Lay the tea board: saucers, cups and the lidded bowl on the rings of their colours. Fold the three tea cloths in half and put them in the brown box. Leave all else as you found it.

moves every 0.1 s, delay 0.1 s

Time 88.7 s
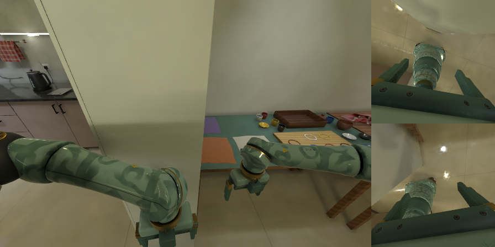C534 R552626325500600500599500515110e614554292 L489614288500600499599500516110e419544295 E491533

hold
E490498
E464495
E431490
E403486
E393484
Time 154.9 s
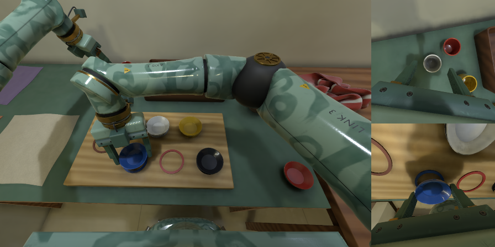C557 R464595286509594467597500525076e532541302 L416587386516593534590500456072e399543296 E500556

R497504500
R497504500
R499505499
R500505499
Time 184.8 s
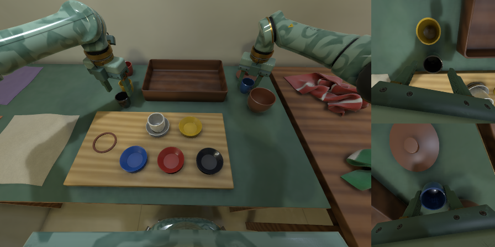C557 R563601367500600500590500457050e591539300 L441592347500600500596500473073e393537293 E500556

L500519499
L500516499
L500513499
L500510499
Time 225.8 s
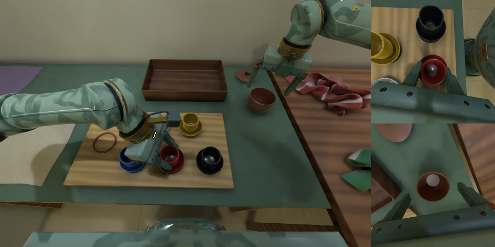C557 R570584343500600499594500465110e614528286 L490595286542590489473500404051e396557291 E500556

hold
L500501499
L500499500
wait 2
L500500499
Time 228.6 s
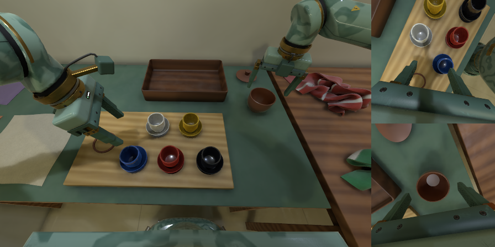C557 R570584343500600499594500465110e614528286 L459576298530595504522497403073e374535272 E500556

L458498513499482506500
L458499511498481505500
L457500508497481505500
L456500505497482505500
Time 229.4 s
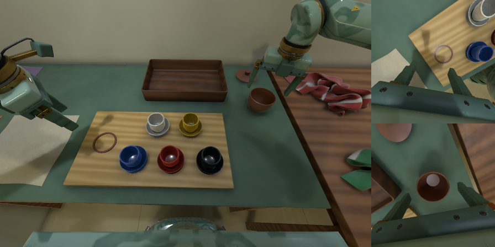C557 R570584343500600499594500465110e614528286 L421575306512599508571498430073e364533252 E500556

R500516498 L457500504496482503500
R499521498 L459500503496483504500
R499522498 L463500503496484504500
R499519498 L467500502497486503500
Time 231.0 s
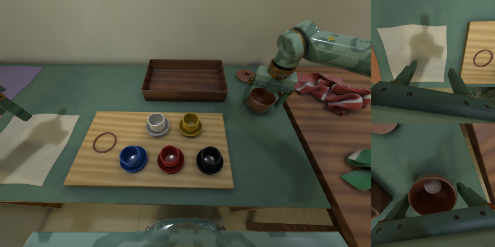C557 R570598342500600500594500465105e614535286 L386575309500600500596500473073e362533242 E500556

hold
R500500499500500500495
R500500499
R500500499500500500495
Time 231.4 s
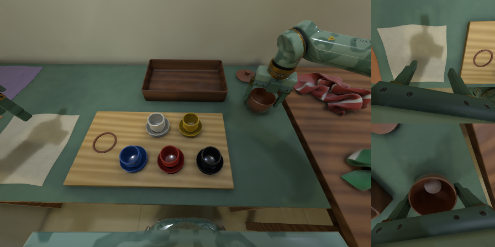C557 R570598342500600500594500465096e614535286 L386575309500600500596500473073e362533242 E500556

hold
R500499500500500500495
hold
R500499500500500500495
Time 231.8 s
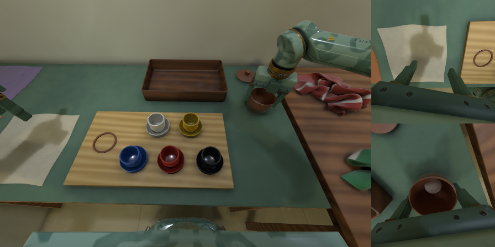C557 R570598342500600500594500465088e614535286 L386575309500600500596500473073e362533242 E500556

hold
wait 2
R500490499
R500480499
R500469500 L500499499
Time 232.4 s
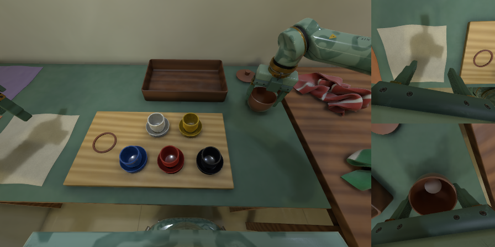C557 R569596342500600500594500465088e614534286 L386575309500600500596500473073e362533242 E500556

R500463500
R498459499
R494460498
R486468495500499500500
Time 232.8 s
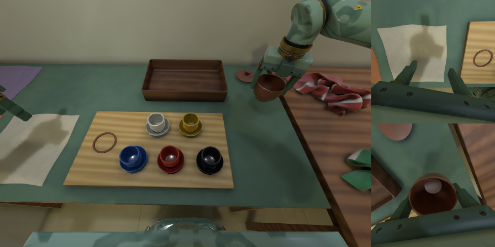C557 R569581342500600500594500465088e614527285 L386575309500600500596500473073e362533242 E500556

R477478492500498500500
R468488488500497500500
R460495485500496501500
R457498483500496501500
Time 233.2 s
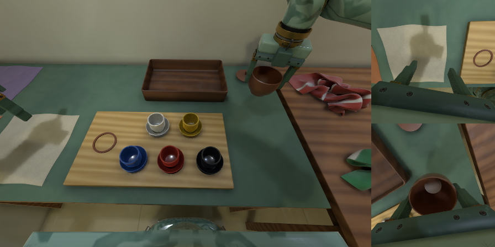C557 R561574339500600500595500468088e611522287 L386575309500600500596500473073e362533242 E500556

R457499483500496500500
R457499483500496500500
R457499483500496501500
R457499483499496501500
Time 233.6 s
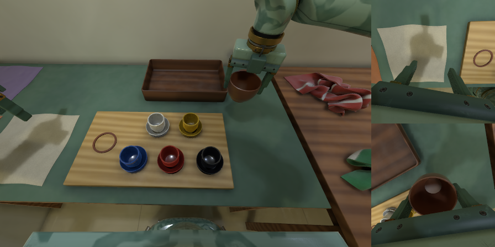C557 R541573332501600501596500474088e603522293 L386575309500600500596500473073e362533242 E500556

R457499484499496501500
R457499484500496501500
R457499483501496501500e470504514
R457499483500496500500
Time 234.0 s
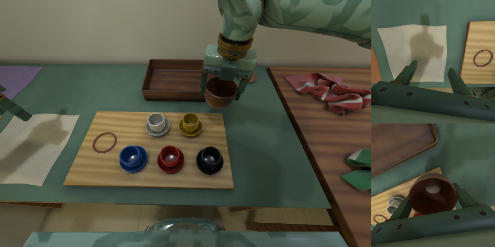C557 R523573325500600500598500479088e592521299 L386575309500600500596500473073e362533242 E500556

R457499483500496500500
R457499483500496500500
R458499483500496501500
R458499483500496501500
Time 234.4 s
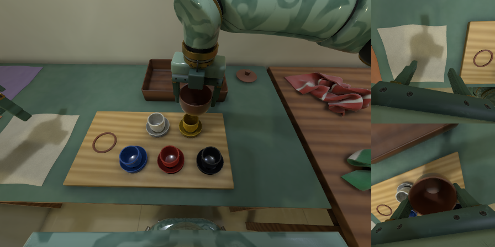C557 R507573319501600500599499484088e578522304 L386575309500600500596500473073e362533242 E500556

R457499483500496501500
R457498483500496501500
R457498484500496501500e460502500
R459499484501496501500e460502498
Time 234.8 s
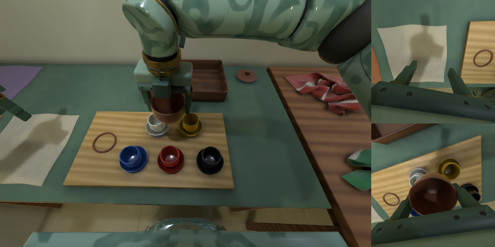C557 R487573311500600500600500490088e562521306 L386575309500600500596500473073e362533242 E500556

R460500484501496500500e461502496
R464499485500497500500
R467499488500497501500
R473498489500497501500
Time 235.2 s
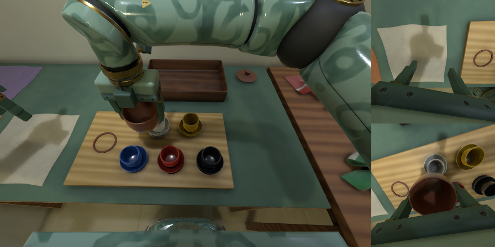C557 R471573306501600500600499495088e545522305 L386575309500600500596500473073e362533242 E500556

R478499491
R483499493
R487499495501499500500
R493499497
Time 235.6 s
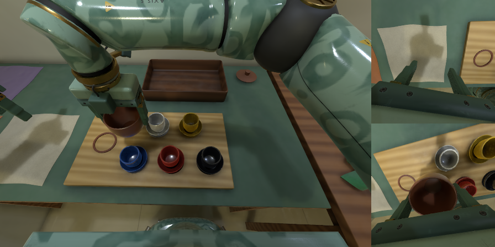C557 R463573303500600500600500497088e535522302 L386575309500600500596500473073e362533242 E500556

R498499499500499501500
hold
hold
R500499499 B500501500
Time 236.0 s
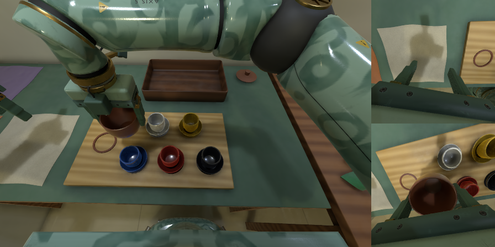C557 R461573302499600500600501499088e534522302 L386575309500600500596500473073e362533242 E500556

B500507500
B500518500
B500529500
R497500499500500499500 B500538500
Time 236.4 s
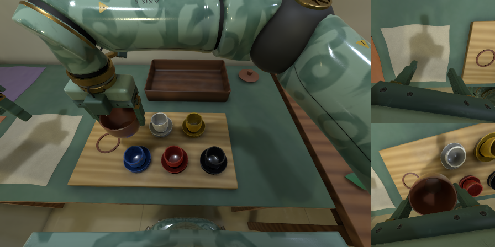C557 R461573302499600500600501499088e535522302 L386575309500600500596500473073e363533242 E500556

R499499499 B500541500
B500539500
B500533500
B500523500
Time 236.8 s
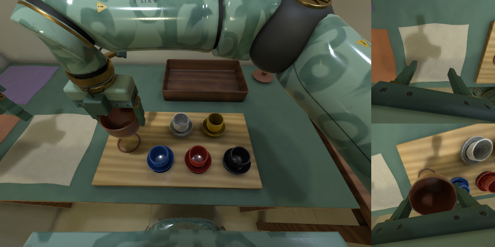C557 R461573302500600500600500499088e536522301 L386575309500600500596500473073e364533242 E500556

hold
hold
hold
hold
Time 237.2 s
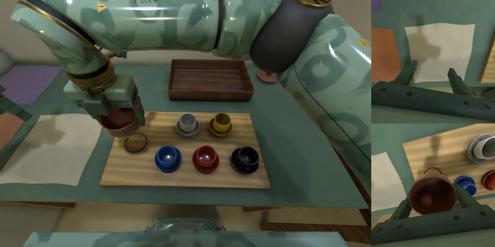C557 R461573302500600500600500499088e533522301 L386575309500600500596500473073e362533242 E500556

hold
hold
hold
R500507499
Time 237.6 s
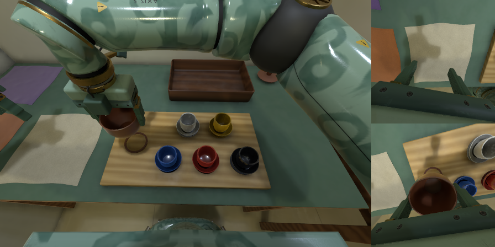C557 R461573302500600500600500499088e534522301 L386575309500600500596500473073e362533242 E500556

R500516499
R500522499
R501524500
R500523500
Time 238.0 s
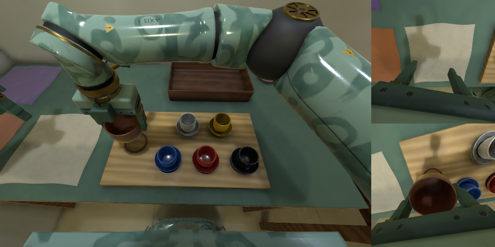C557 R461580302500600500600500499088e534525302 L386575309500600500596500473073e362533242 E500556

R500521500
R500516499
R501512499
hold
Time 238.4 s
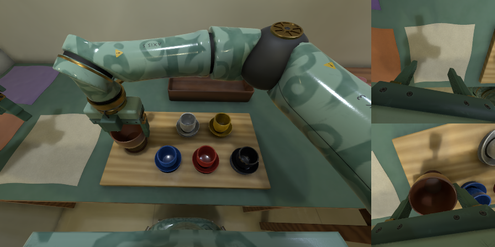C557 R461588302500600500600500499088e533531302 L386575309500600500596500473073e362533242 E500556

hold
R500499499
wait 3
R500500500
R500502500
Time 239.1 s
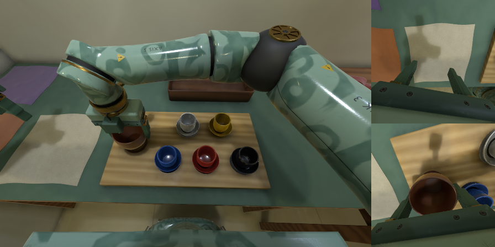C557 R461590302500600500600500499088e534532302 L386575309500600500596500473073e362533242 E500556

R500505500
R500505499
R501504499
R501502500
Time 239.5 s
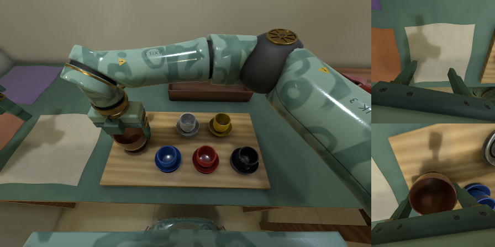C557 R461592302500600500600500499088e533533302 L386575309500600500596500473073e362533242 E500556

R501502500
hold
R500501499
R500501499
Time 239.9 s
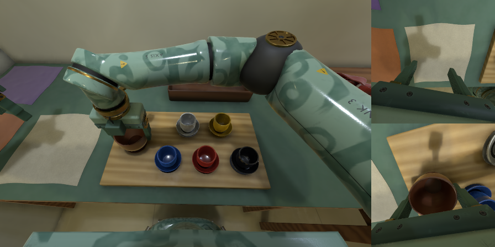C557 R461593302500600500600500499088e534533302 L386575309500600500596500473073e362533242 E500556

R500501499
R500501500
hold
R500501499
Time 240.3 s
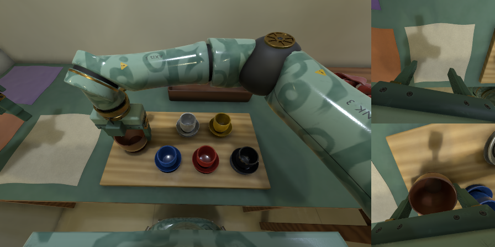C557 R461594302500600500600500499088e533534302 L386575309500600500596500473073e362533242 E500556

hold
R500499499
hold
hold
hold
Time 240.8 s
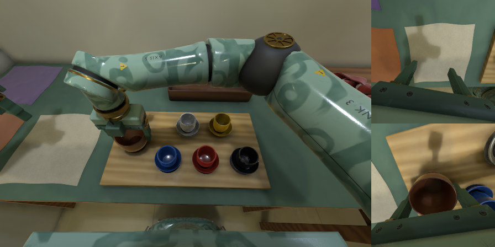C557 R461594302500600500600500499088e533534302 L386575309500600500596500473073e362533242 E500556

hold
hold
R500499500500500500522
hold
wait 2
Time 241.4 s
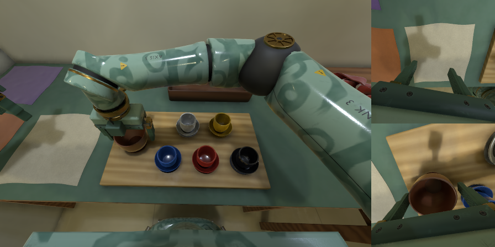C557 R461594302500600500600500499110e533534302 L386575309500600500596500473073e362533242 E500556

R501498499
R501490499
R500480500
R501471501
R505467503500500500496
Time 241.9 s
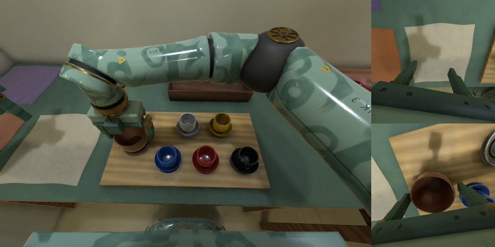C557 R461590302500600500600500499110e533531302 L386575309500600500596500473073e362533242 E500556

R518473511502501500500
R531484519503502499495
R541493526503503499496
R545498528503504499495e541498508
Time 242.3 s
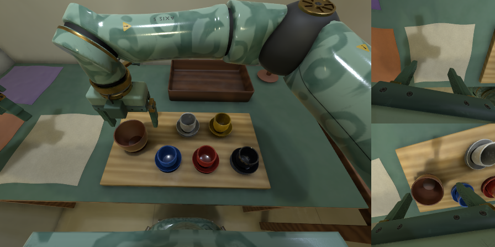C557 R468579306500600503600500497105e540524304 L386575309500600500596500473073e362533242 E500556

R546500529504504499495
R546500529504503499495
R547500530504503498495
R547500530504504498495
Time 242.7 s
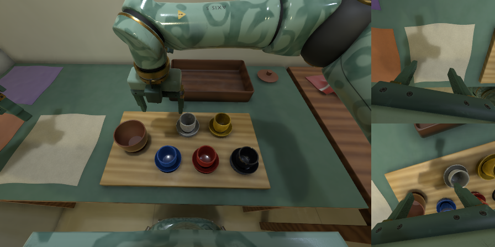C557 R486579318501600508600500492095e558523306 L386575309500600500596500473073e362533242 E500556

R546500529504504499496
R546499529504503499495
R546499529504503499495e535501494
R546500529504504498494
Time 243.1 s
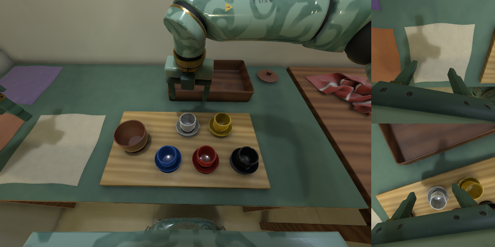C557 R505579331503599513599499488085e574521305 L386575309500600500596500473073e362533242 E500556

R547500529504504498500
R547499529504503499495
R547499529504503499500
R546499529504504499496
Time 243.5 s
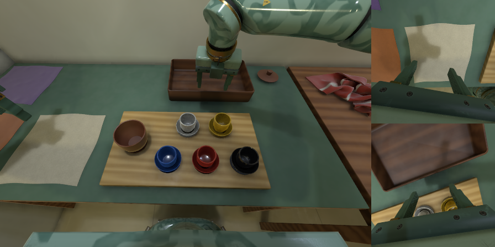C557 R525579343505598518598499483074e587521301 L386575309500600500596500473073e362533242 E500556

R546499529504504499500
R546500529505503499495
R547500529505503498500
R547500528504504498496
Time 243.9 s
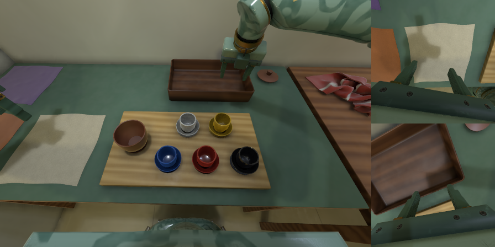C557 R544579355506597523598499478065e597522297 L386575309500600500596500473073e362533242 E500556

R546499529504504499500
R546499529504504499495
R546499529505503499500
R547499528505503499496
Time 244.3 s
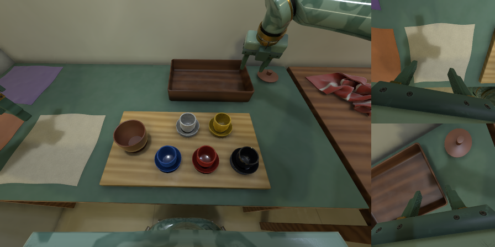C557 R563579367509596528596499473056e602523294 L386575309500600500596500473073e362533242 E500556

R547499528505504499500
R546499528504504499496
R543500527504503499500
R538501525504503498500
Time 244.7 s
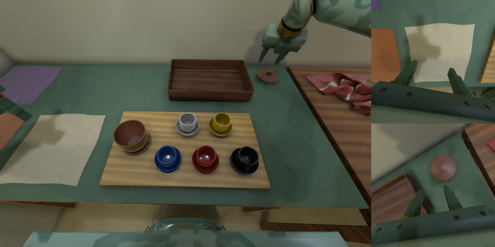C557 R580578378511594532595500468048e603525294 L386575309500600500596500473073e362533242 E500556

R529507518504502499500
R518515511503502499500
R509520506
R502522502
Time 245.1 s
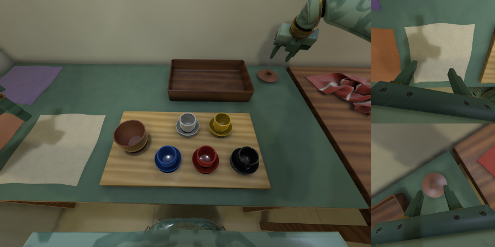C557 R595582387513592536594500465048e600529296 L386575309500600500596500473073e362533242 E500556

R499519500
R500514499
R500508499
hold
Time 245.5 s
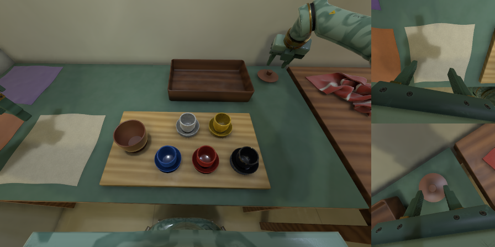C557 R596590388514592537593500465048e600533296 L386575309500600500596500473073e362533242 E500556

hold
hold
R500507502
R500515504
R500520505
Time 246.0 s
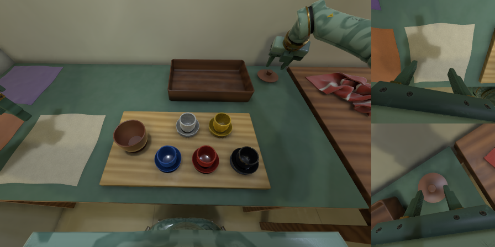C557 R596592388514592537593500464048e599534297 L386575309500600500596500473073e362533242 E500556

R500518505500499500500
R500515503
R500511502
R501507501
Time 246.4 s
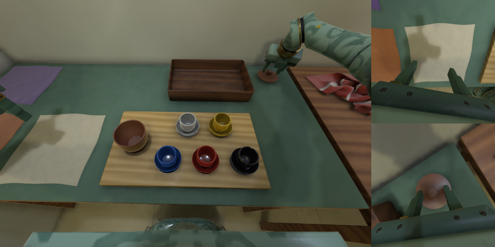C557 R596599390513592536594500465048e595539299 L386575309500600500596500473073e362533242 E500556

hold
hold
R500499499500500500495
hold
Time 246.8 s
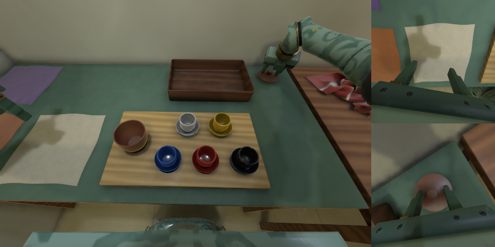C557 R596601391513592537594500465048e594540299 L386575309500600500596500473073e362533242 E500556

hold
R500499500500500500495
hold
R499499499500500500495
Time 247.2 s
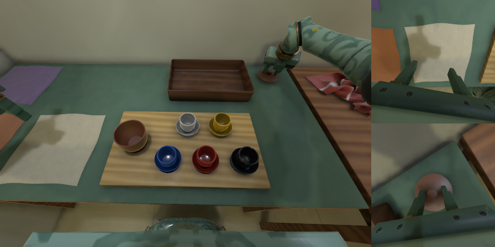C557 R596601391513592536594500465038e594540299 L386575309500600500596500473073e362533242 E500556

hold
R500499500500500500495
hold
R500500499500500500495
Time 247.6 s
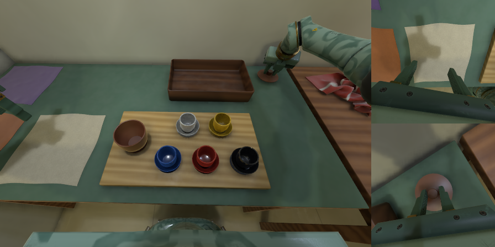C557 R596601391513592536594500465028e594540299 L386575309500600500596500473073e362533242 E500556

hold
R501499499500500500495
hold
R500499500500500500495
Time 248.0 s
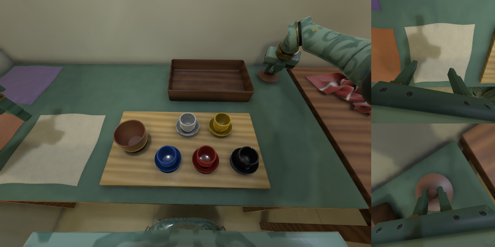C557 R596601391513592536594500465022e594540299 L386575309500600500596500473073e362533242 E500556

hold
R500499500500500500504
hold
hold
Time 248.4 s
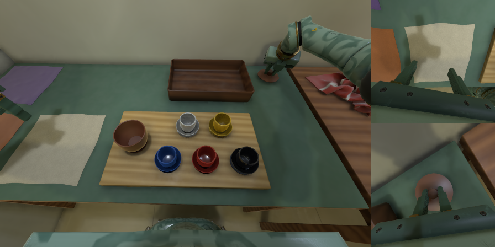C557 R596601391514592536594500465022e594540299 L386575309500600500596500473073e362533242 E500556

R499490498
R498480496
R499469494
R498463492
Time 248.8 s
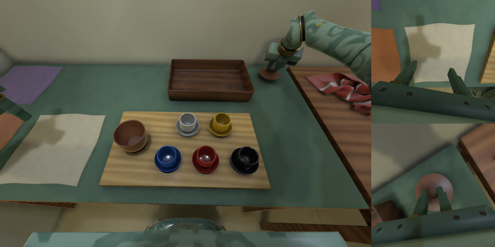C557 R595597390514592536594500465022e596538298 L386575309500600500596500473073e362533242 E500556

R494461491
R488464488500499500500
R478475482500496501500e515487491
R468485478500494501500e516492488
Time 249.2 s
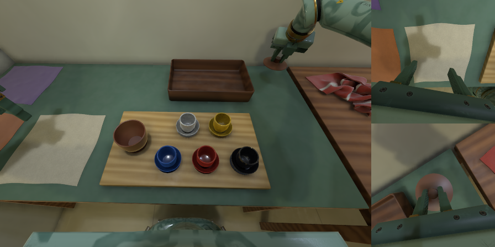C557 R592581386514592537594500466022e601529295 L386575309500600500596500473073e362533242 E500556

R461492475500493500500e512494491
R458495474499493500500
R457496474499492501500
R458496474500492501500
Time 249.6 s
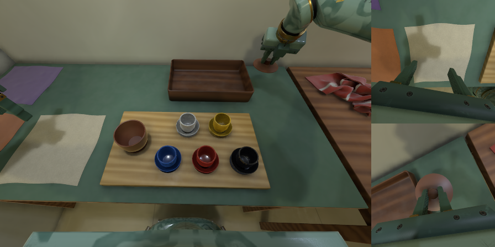C557 R576579376510592538597500476022e606526292 L386575309500600500596500473073e362533242 E500556

R457496473500492501500
R457496473499492500500
R457496474499492500500
R457496474500493501500
